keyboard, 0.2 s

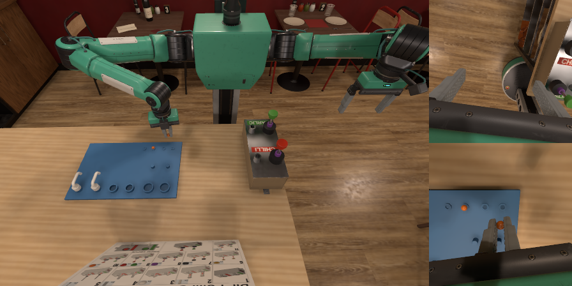R -203 650 559, -1 100 0, 98 1 19, 11. L 466 441 483, 0 100 0, -100 0 0, 110. Base. Camera 758, -1 79 62, 100 1 0

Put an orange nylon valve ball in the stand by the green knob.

R> d47 r14 w3 q5 x11
